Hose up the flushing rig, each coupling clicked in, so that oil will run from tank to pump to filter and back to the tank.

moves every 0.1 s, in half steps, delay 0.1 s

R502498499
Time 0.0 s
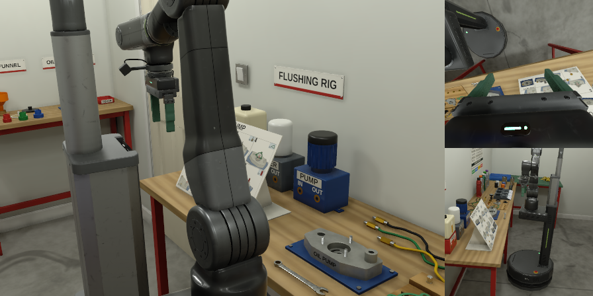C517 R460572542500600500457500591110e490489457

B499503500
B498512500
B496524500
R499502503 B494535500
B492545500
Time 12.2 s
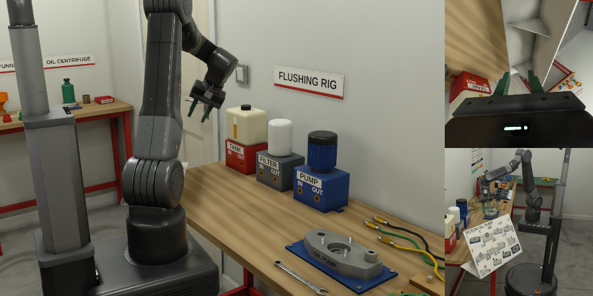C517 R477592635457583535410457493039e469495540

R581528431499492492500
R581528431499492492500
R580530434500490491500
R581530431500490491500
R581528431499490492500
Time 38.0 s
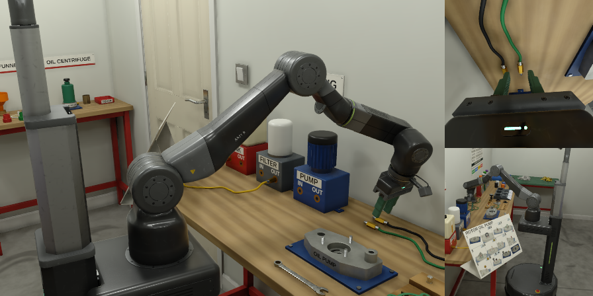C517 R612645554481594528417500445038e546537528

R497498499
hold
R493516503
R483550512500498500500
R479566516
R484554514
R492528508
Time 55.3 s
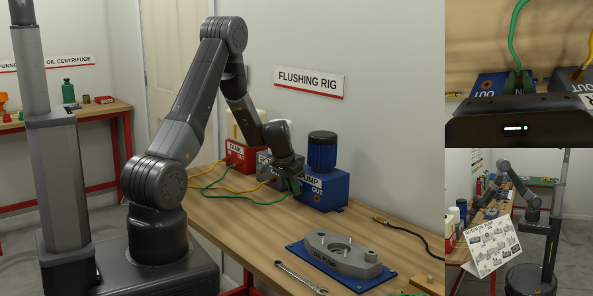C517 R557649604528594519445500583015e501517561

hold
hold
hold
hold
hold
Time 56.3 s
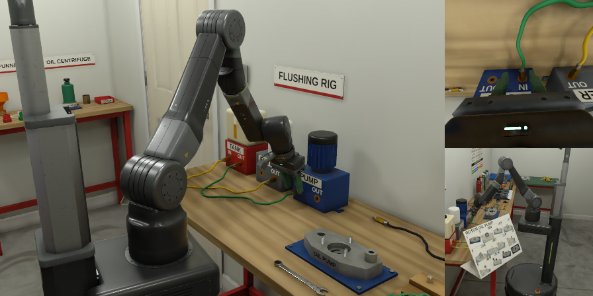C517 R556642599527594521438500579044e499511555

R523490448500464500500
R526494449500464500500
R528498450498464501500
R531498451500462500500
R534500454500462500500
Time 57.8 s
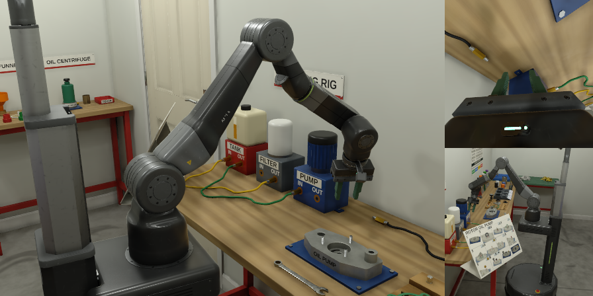C517 R592638569496594534400499491044e528519533

R566506477502464499500
R566508477499464498500
R566512477499464498500
R565520478500464500500
R559524480502466499500
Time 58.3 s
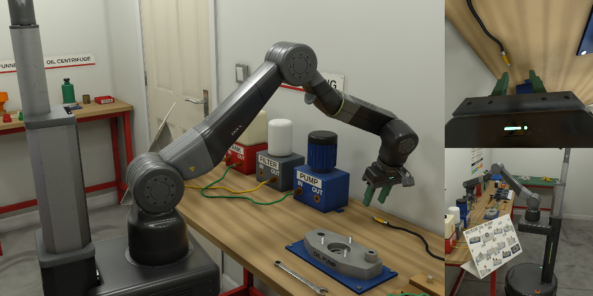C517 R611641563485594531409500458044e542534531

R536516488502480499500
R512504497
R498496501499500498500
hold
R498500501500500500500
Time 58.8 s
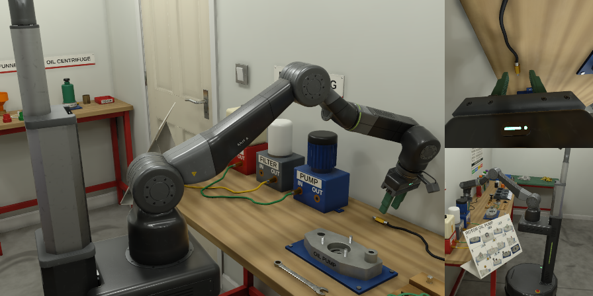C517 R619644560481594529417500444044e549544531

hold
R497504503
R496534515
R492564526
R491564524
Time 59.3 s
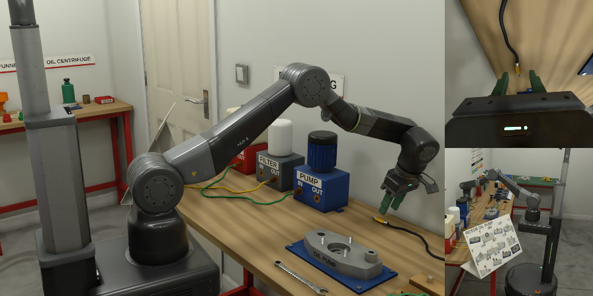C517 R619647561481594529417500444044e550546532

R491540515
R493516505
hold
hold
R499500498500502500460
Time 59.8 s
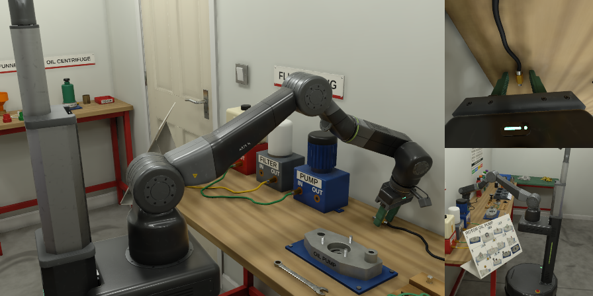C517 R618657565481594529417500444044e551551535

R499500498500502500460
R497498499500500500460
hold
R498498501
R498498501500500500475
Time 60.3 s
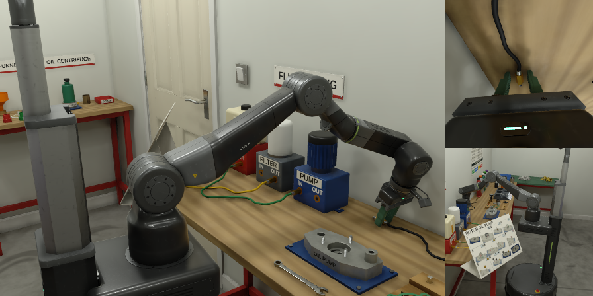C517 R618657565481594529417500445025e551551534

hold
hold
R492496497
R463478481499506498500
R427460464500510500500
R406454456500514500500
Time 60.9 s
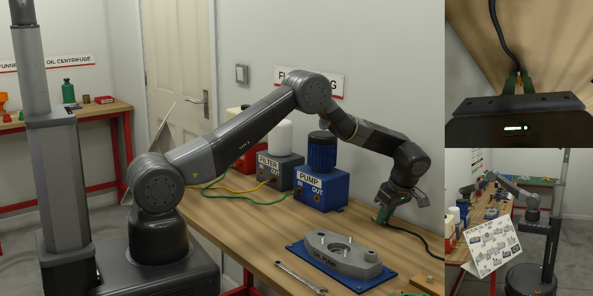C517 R615656564481594529416500446015e550547534

R402462460500516500500
R397468475500522500500
R396470493501526502500
R401470524499530503500
R411470550498534501500
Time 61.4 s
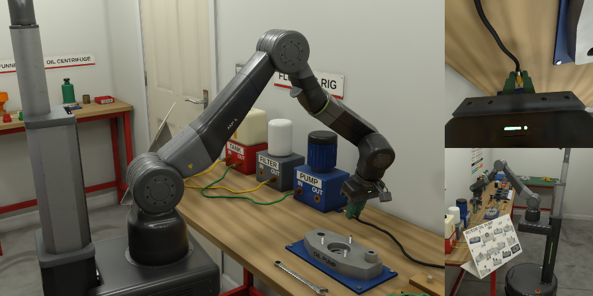C517 R589646556487594533407500462015e534522528

R420472570500534500500
R427474578500534500500
R432478583501536502500
R433482586500536500500
R433488586500536500500
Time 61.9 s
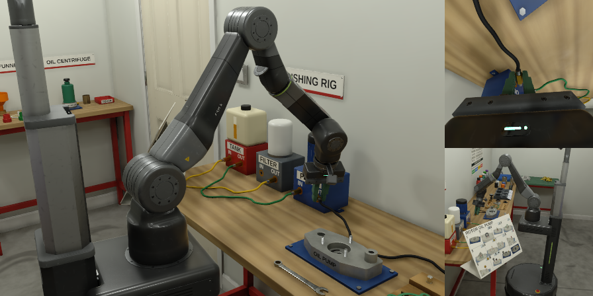C517 R568640574498594534400500493015e516510536

R433492586500536500500
R432496584501536502500
R433496586500536500500
R435500586500538500500
R435504586502538499500
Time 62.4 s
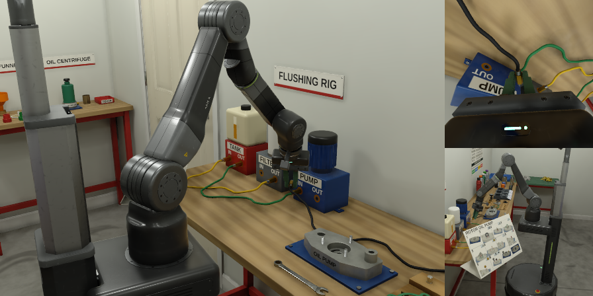C517 R551638597509594533403500526015e500507548

R435508586502538499500
R435508586502538499500
R437512585501538502500
R439516584501538502500
R443520584502538499500
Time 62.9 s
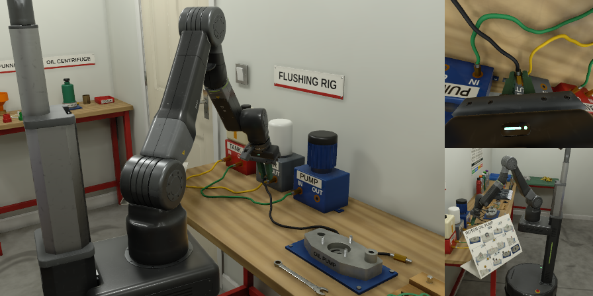C517 R533641620519594528418500557015e486511562

R449522582502540499500
R461526576503540501500
R474528564503536501500
R486518539500522500500
R497504512500508500500
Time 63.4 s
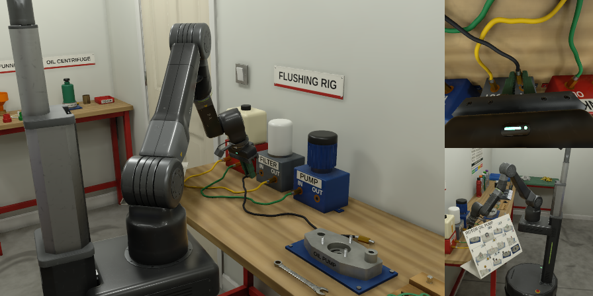C517 R522648641528594520441500581015e478522577

hold
hold
hold
hold
R508498503502502499500
R517500508
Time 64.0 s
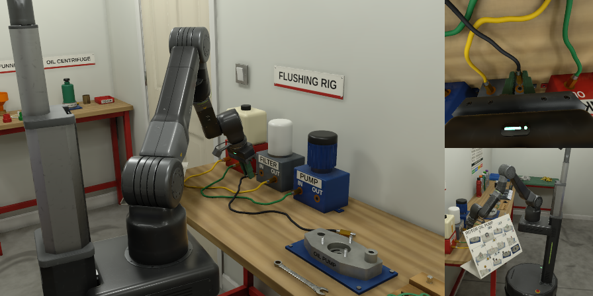C517 R521648643529594519444500583015e477524579

R519500509
R517498508
R517498508
R519498509501500497500
R520498511503500497500
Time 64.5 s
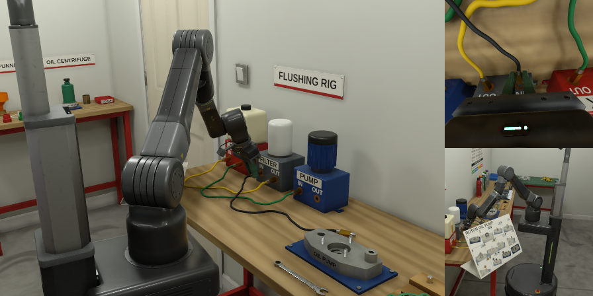C517 R526649646529594519445500584015e480526580

R522498514
R527498517505500496500
R531498521506500493500
R528498518
hold
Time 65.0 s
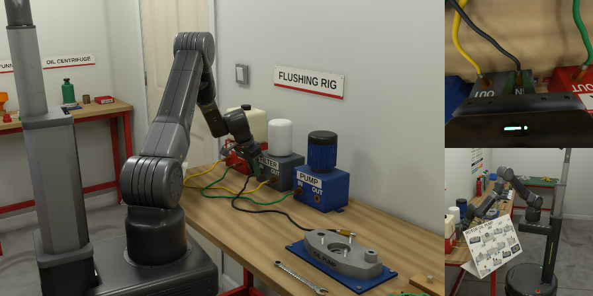C517 R528649647530593519445500583015e481528581

hold
R507498506504500498500
R494498496501500502500
R490498493
hold
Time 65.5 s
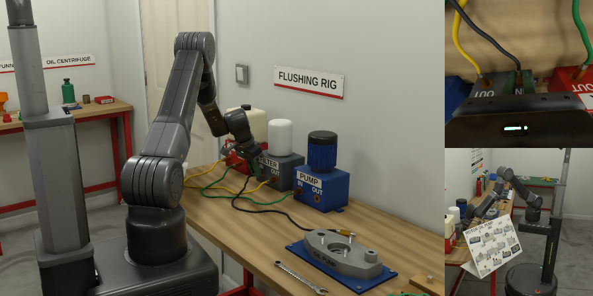C517 R528649647529594519445500583015e481527581

hold
R495498493498500501540
R495498493498500501540
R495498493498502501540
R493498494499502503540
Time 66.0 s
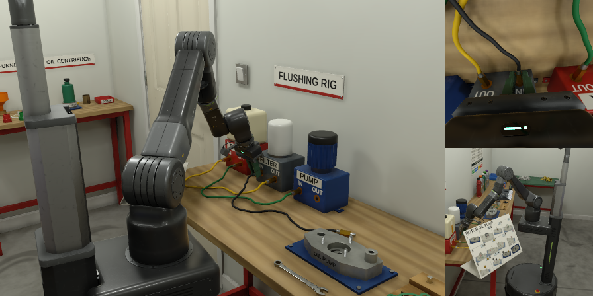C517 R528649647529594519445500583015e481527580

R494496496501500502532
hold
R501494493
R503466468500508500500
R508440440500516500500
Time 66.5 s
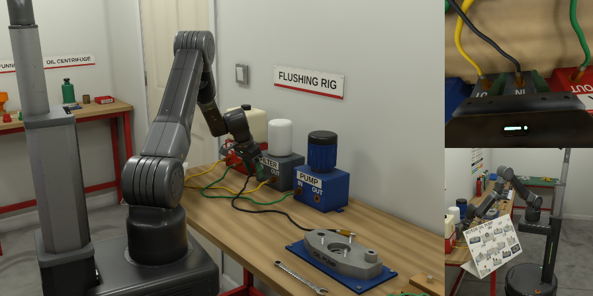C517 R527648647528594519445500584056e480526580

R522444416500522500500
R539468406500526500500
R549486404500530500500
R551494403497532499500
R553498402497532499500
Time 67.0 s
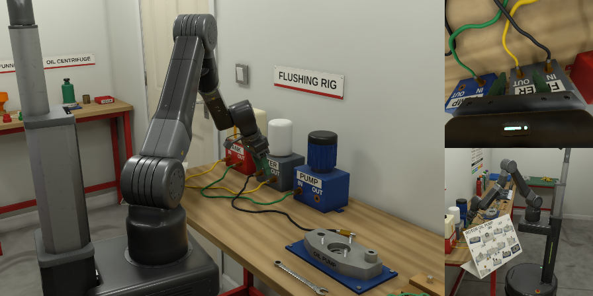C517 R535638626532594513463499593056e483514567

R553498402500530500500
R553498402500530500500
R553498402500530500500
R554500404500530500500
R554500404500532500500
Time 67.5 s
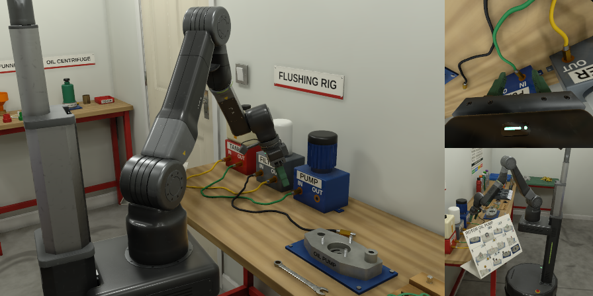C517 R551638598534594503494500600056e493510556

R554498404499532498500
R554498404499530498500
R554500404500530500500
R555504406498530501500
R555508408498530501500
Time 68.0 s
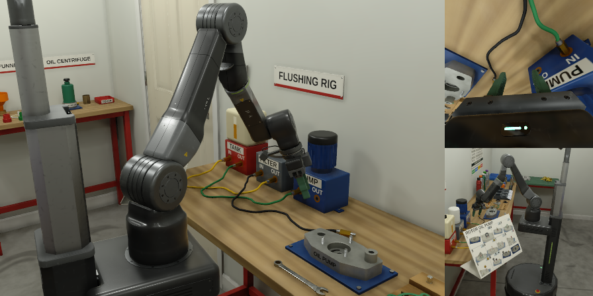C517 R564638576533594494519499598056e501509549

R556512410499530498500
R555522412499530498500
R550530421500526500500
R533522451500516500500
R512506482
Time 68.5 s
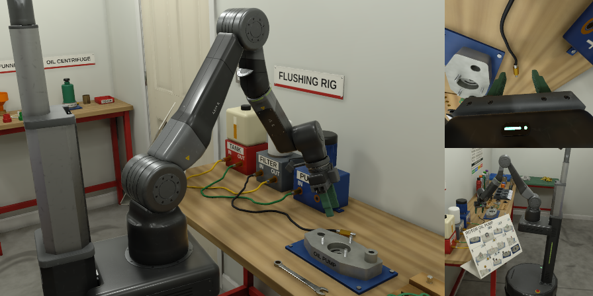C517 R579644553530594485545500590056e514512542

hold
hold
hold
hold
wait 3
R509534496
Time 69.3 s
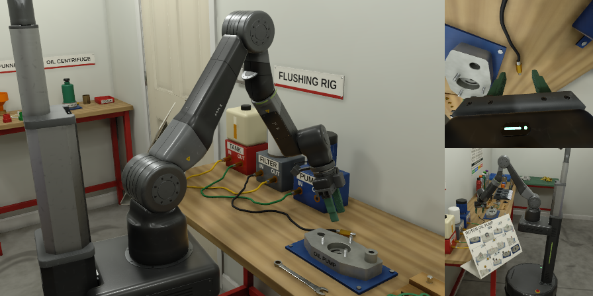C517 R581645551530594484547500588056e516513541

R519566494
R518566492
R510540493
R504518494
hold
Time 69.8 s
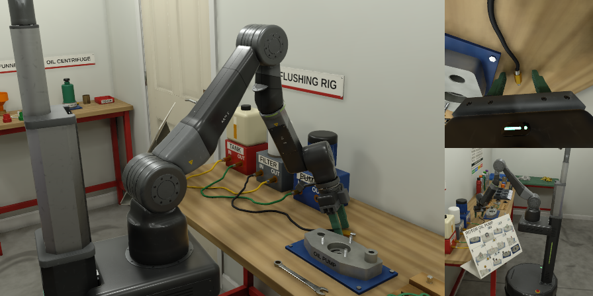C517 R584657549530594484547500588056e525522544

hold
R498498501500500500460
R498498501500500500460
R498498501500500500460
hold
R499500498500500500464
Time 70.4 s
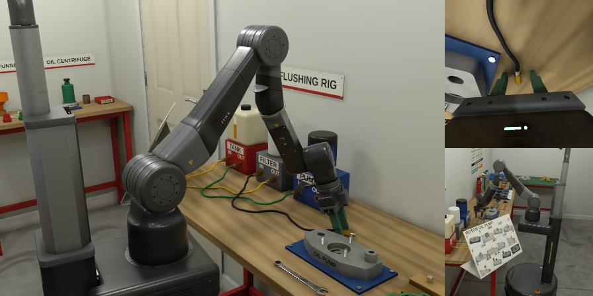C517 R584657549530594484547500588036e525522544

hold
R496494502500498500500
R486462513500486500500
R475428528500474500500
R468420536502466499500
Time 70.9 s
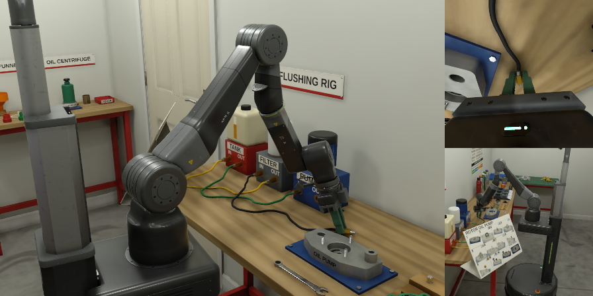C517 R583655551530594485543501590015e523520544

R467436539500464500500
R467456539500464500500
R467470539500464500500
R467482539500464500500
R467492539500464500500
